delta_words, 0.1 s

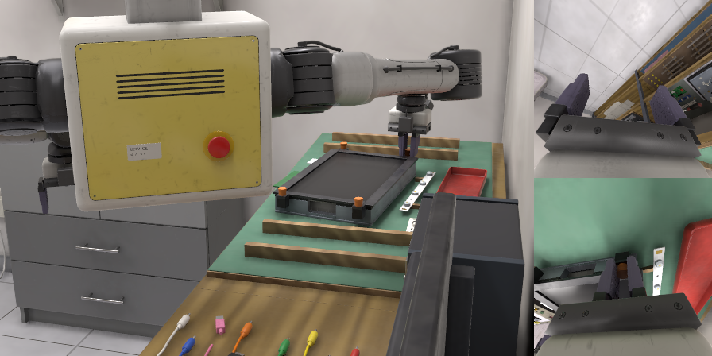R 342 512 1767, 0 100 -1, 90 0 -43, 16. L -446 555 1538, 0 100 0, 98 0 21, 94. Base. Camera 586, -1 31 95, 100 2 0

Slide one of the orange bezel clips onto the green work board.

R right 0 tipaway 2 tipright 1 close 16 L right 0 B500500500
